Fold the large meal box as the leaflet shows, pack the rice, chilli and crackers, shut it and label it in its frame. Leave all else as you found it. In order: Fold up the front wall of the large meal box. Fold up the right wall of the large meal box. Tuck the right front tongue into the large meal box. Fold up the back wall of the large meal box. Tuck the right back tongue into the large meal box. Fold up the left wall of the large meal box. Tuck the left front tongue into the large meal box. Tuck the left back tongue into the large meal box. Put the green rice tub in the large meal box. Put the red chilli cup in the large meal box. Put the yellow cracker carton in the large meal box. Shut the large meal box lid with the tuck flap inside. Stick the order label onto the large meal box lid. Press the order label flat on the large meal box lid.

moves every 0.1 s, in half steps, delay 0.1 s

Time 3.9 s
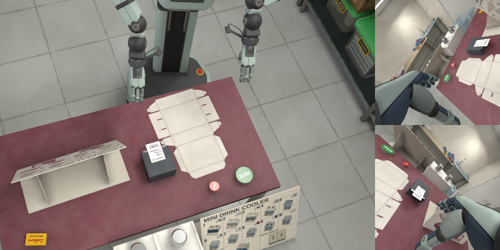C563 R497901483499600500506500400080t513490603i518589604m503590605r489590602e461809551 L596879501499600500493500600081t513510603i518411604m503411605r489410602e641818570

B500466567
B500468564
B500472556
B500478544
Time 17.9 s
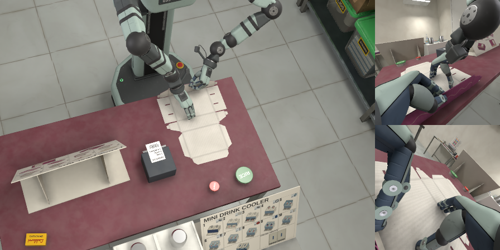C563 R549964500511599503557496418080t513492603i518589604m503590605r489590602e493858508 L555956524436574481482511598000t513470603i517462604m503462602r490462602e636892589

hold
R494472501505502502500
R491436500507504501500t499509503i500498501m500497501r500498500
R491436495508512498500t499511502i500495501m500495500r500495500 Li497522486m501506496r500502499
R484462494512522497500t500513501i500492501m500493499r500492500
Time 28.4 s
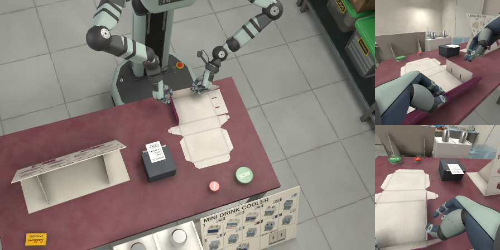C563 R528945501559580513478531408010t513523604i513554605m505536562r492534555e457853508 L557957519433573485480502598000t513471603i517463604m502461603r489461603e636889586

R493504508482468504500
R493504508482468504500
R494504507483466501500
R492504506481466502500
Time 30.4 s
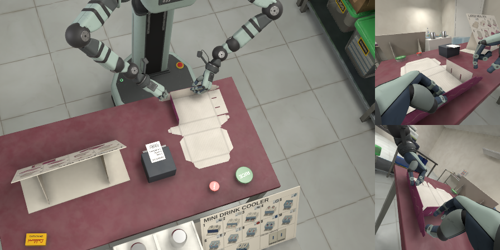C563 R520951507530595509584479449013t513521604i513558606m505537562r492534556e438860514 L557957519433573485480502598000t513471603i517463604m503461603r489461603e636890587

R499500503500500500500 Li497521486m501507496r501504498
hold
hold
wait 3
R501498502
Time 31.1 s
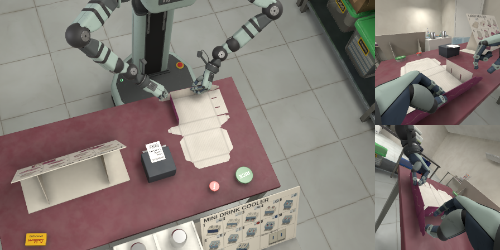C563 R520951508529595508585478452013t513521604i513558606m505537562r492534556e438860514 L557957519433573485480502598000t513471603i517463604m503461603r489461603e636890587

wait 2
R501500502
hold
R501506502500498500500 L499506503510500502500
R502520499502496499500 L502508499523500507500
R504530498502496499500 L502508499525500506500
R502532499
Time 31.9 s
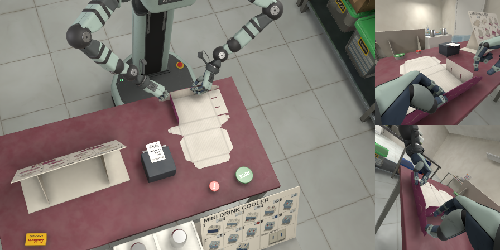C563 R521954507529595510586478454013t513521604i513558606m505537562r492534556e440863513 L557957518431572491480492598000t513471603i517463604m503461603r489461603e635887584

R501530502500498500500
R499528503
R499522503498496501500t500503500i500496500 L499506507503500501500
R499510503497492499500t500505500i500494500
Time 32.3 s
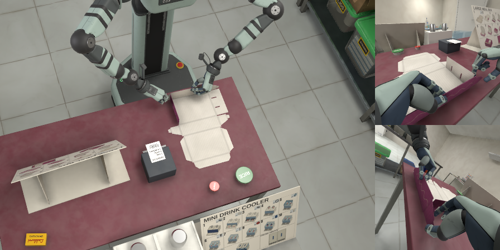C563 R521960507529595510586478455013t513521604i513558606m505537562r492534556e442866512 L557957518431572493480490597000t513471603i517463604m503461603r489461603e635887584

R498500501496490500500i500494500
R496498502496488500500t499504500i500495499
R498498501495484498500t499504500
R498500501494480496500t500505499i501493498r500500499
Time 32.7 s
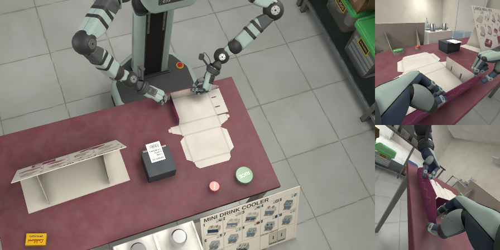C563 R520962507529595510589477462006t513526604i513552606m505537562r492534556e443867512 L557957518430571493480489597000t513471603i517463604m503461603r489461603e635887584

R499500498492476497500t500499500i500500501
R499500498490470498500t500501500i500499500
R499498498489466496500t501506498i501495498m500500498r500500499e511498495
R500498500489464496500t501506499i501495498m500500497r500500497 Li497521487m501508495
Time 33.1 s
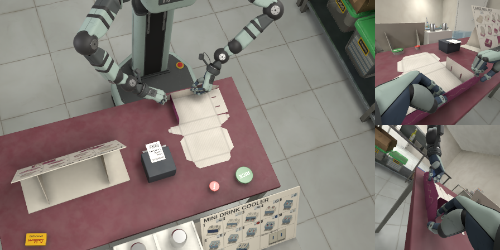C563 R520962507529595510594473480003t513527604i513550606m505537562r492534555e445866511 L557957518430571493480489597000t513471603i517463604m503461603r489461603e635887584

R502500499489464496500t500505499
R504498498489464496500m500500497
R502498499489464496500i500499500m500500497r500500498 Lm500506496
R503498501489464496500t500501500r500501498
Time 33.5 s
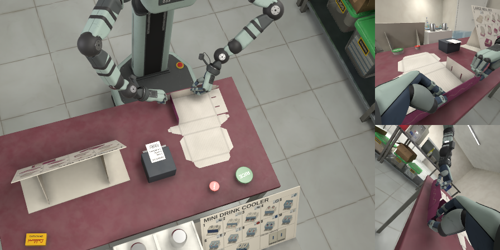C563 R521962506529595510595470508000t513531604i514546604m505537559r492534552e449866509 L557957518430571493480489597000t513471603i517463604m504462602r489461603e636887584

R504500500489466496500
R506500499488466497500 L500506504
R507500501489468496500t499502499 Lm499505497
R510498502492472497500t499501500r500500501
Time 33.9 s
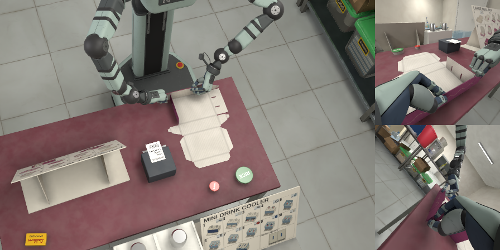C563 R521962506529595510589469535000t514531604i514545604m505537557r492535550e456865507 L557957518430571493480489597000t513471603i517463604m505462602r489461603e636887584

R510500502493478499500t499500500i499502501m500500501
R510500502495484498500i500502501r500500502
R503500501497496499500t500499500i500503501m500500502
R497498499503512503500t500495501i500505501m500500502r500499502
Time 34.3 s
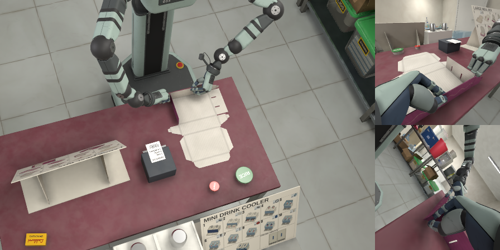C563 R523962506529595510580470551000t513531604i514546605m505537558r492535551e461865506 L557957518430571493480489597000t513471603i517463604m505462602r489461603e636887584

R492498497508524503500t500492501i499509501m500499503r500499503
R492498497510530502500t500491500i499509500m500499503r500499503
R490500498510530502500t500494500m500500502
R490500498508528503500m500501502
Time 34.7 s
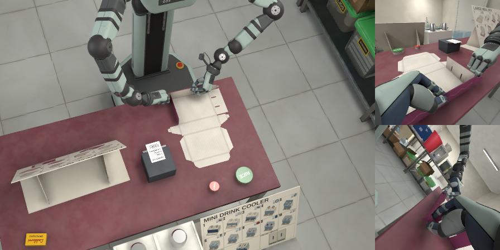C563 R522962505529595510587469537008t513525605i513554606m505536561r492534554e457865507 L557957518430571493480489597000t513471603i517463604m505462602r489461603e636887584

R495484498505518502500 Lr502505497
R499456498500502500500e481470502
R499450498497498499500t500505500i500497500
R499464503502508499500i500496500 Lm499506497r501504498
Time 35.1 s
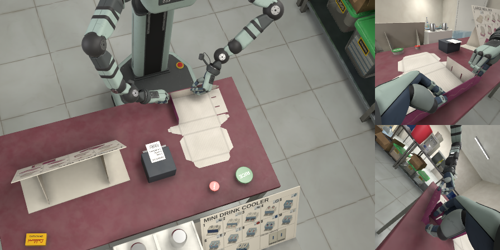C563 R521958504529595510592469525013t513521604i513557605m505537563r492533555e452862508 L557957518430571493480489597000t513471603i517463604m505462602r490462602e635887584

R498482505507522501500t500505500i500496500
R497492503509530500500t500504500i500496500
R495498504509534500500t500504499i500496499
R496500506509536500500t501515495i502485495m500500498r500501498 Lt503468482i497520487m501507495
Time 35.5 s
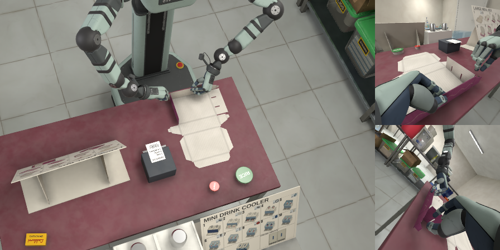C563 R521953505531595509594468508005t513527604i513553605m505537563r492533555e445859511 L557957518430571493480489597000t513471603i517463604m503462603r490462602e635887584

R497498508511536499500t500501500i500499500m500499500r500501500
R497498508511536499500t501507498i501494498m500500499r500500499
R498498505509536500500t500494502i499506502m500500501r500500501
R498498505509536500500
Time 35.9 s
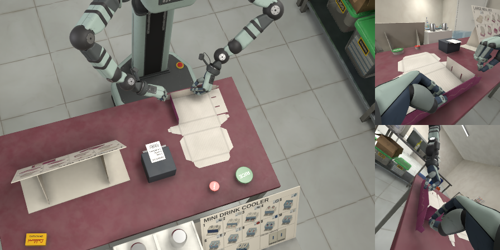C563 R520953506533594508593469483000t513533603i514547604m505536562r492534555e441860513 L557957518430571493480489597000t513471603i517463604m504462602r490462602e635887584

R496500506509536500500t499494502r500500501
R497500508511536499500
R497498508511536499500
R496498506509536500500
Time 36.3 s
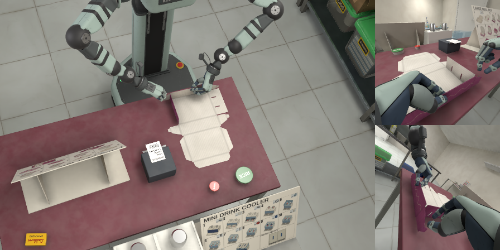C563 R520953507535594506585471457002t513528605i513550605m505537563r492534555e437863515 L557957518430571493480489597000t513471603i517463604m504462602r490462602e635887584

R496500506509536500500
R498500505509536500500
R499500507511534499500
R499498507511534499500
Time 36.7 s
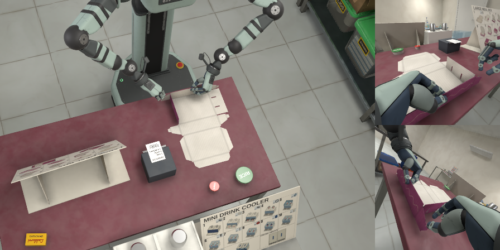C563 R519953508536593503570475433003t512528605i513550605m505537563r492534555e436866516 L557957518430571493480489597000t513471603i517463604m504462602r490462602e635887584

R497498508509536500500e501520502
R497498508509536500500 Lt504468482m500506496r501503498
R496500506509536500500
R499500507509536500500
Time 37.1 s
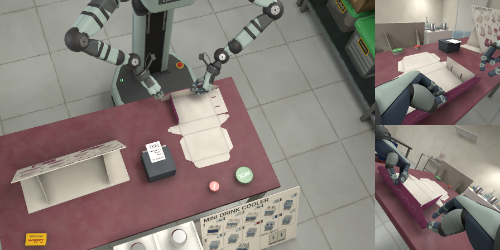C563 R519952509536593500550481415003t512528605i513550605m505537563r492534555e436869516 L557957518430571493480489597000t513471603i517463604m504462602r490461602e635886584

R499500507510536502500
R497498508512536501500
R496498506509534500500 Lr500502499
R500500509509530500500
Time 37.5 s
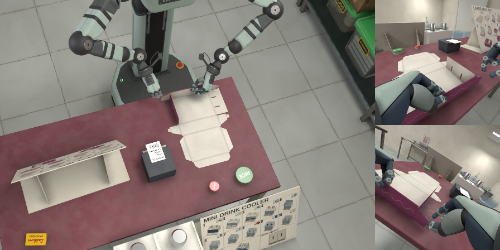C563 R518952510535594497525488404003t512528605i513550605m505537563r492534555e440872514 L557957518430571494480489597000t513471603i517463604m504462602r490461602e635886584

R500502509509528500500e490522507
R499500507506520499500e477536517
R495500504504512500500
R498500505503508501500
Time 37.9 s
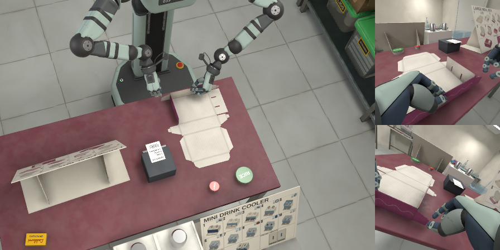C563 R518952511535594496505493400003t512528605i513550605m505537563r492534555e439877515 L557957518430571493480489597000t514470603i517463604m504461602r490461602e635887584

R503502507503508501500e488556521
R503500505503508501500e486568531
R501500502502508499500e485572544
R505496502502506499500e489584553
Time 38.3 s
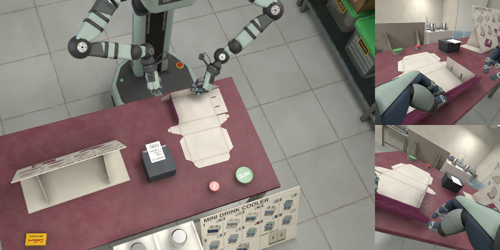C563 R519952511535594495498495400003t512528605i513550605m505537563r492534555e435892523 L557957518430571493480489597000t514470603i517463604m504461602r490461602e635887584

R498498501502508499500e492590568
R496498500502512499500e495594584
R493498499503516501500
R491500500503518501500
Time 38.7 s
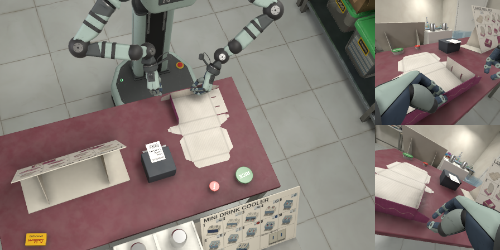C563 R519952511535594495493497400003t512528605i513550605m505537563r492534555e433907535 L557957518430571493480489597000t514470603i517463604m504461602r490461602e635887584

R494500501504518500500
R498496501504516500500
Re510516522
hold
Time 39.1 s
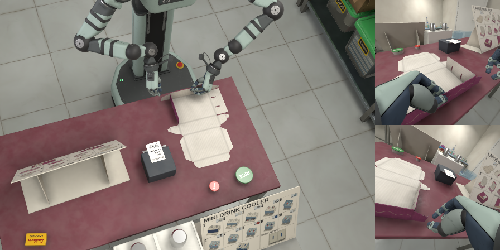C563 R517952511533594494481501402003t512528605i513550605m505537563r492534555e436920551 L557957518430571493480489597000t514470603i517463604m504461602r490461602e635887584

hold
hold
R503520505
R502542510498498501500
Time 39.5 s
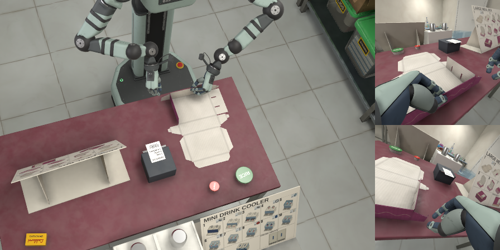C563 R517952511533594494480500402003t512528605i513550605m505537563r492534555e436920551 L557957518430571494480489597000t514470603i517463604m504461602r490461602e635887584

R500544500
R498534490
R504520480500500500500
R509508472
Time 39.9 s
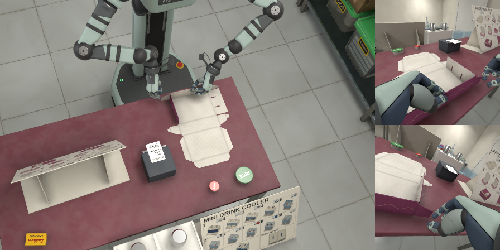C563 R518960511533594493480499402003t512528605i513550605m505537563r492534555e439906530 L557957518430571494480489597000t514470603i517463604m504461602r490461602e635887584

R515502471500496500500
R518500472500488500500
R521498475500478500500e511436453
R521498479501470502500e502436462
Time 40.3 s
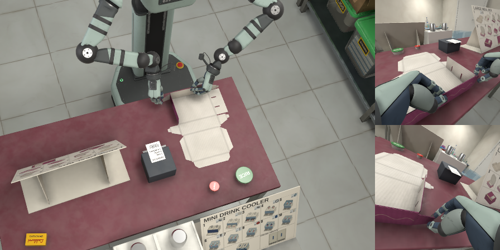C563 R521961505533594494484499401003t512528605i513550605m505537563r492534555e443898522 L557957518430571493480489597000t514470603i517463604m504461602r490461602e635887584

R519500485500464500500
R518498487500462500500
R512498492500464500500t501501499
R507498497499464498500
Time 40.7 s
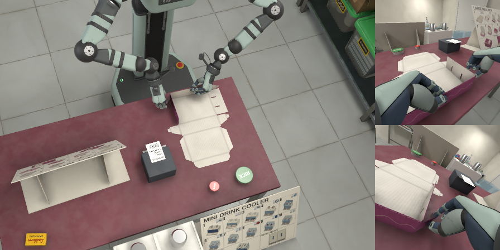C563 R525961501533594502509499400003t512528605i513551605m505537563r492534555e443886516 L557957518430571493480489597000t514470603i517463604m504461602r490461602e635887584

R504496498499462498500
R504496500500462500500
R504498500500464500500
R503500503500464500500t501505499i501496499m500500499r500500499e492492502
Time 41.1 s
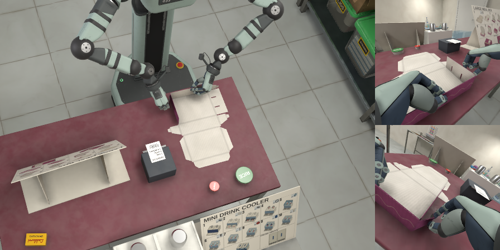C563 R527961501531594511536500407003t512528604i513551605m505537563r492534555e440882516 L557957518430571493480489597000t514470603i517463604m504461602r490461602e635887584

R503500505500464500500i501495499m500500497r500500497
R503500507500464500500
R503498507500464500500m500500497
R502498508502466499500t501503499i500497499m500500497r500500498
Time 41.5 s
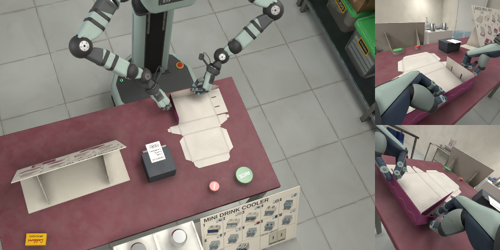C563 R527961501526594519560500420000t512532603i514548605m505537560r492534553e438880516 L557957518430571494480489597000t514470603i517463604m504461602r490461602e635887584

R501500506502470499500r500500498
R500500504500472500500i500497499m500500497r500500498
R501498502500474500500r500500498
R500498500500474500500t501501500m500500498r500501498e511500495
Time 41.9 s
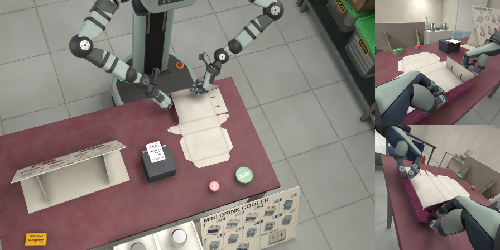C563 R527961503521594526577500436000t512533603i514546604m506537557r492534551e439877515 L557957518430571494480489597000t514470603i517463604m504461602r490461602e635887584

R500500500500474500500
R500500500500476500500t501502500m500500499
R500498500500486500500
Ri500499500
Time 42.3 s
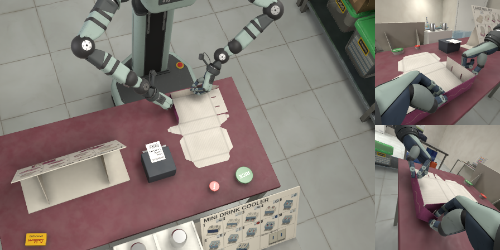C563 R527961502516594529588500452000t513533603i514546604m506537556r492535549e441877514 L557957518430571494480489597000t514470603i517463604m504461602r490461602e635887584

R498500501498502501500t500501500
R497500497498504501500t500499500i500500499
R495498494i500500499
R494498492
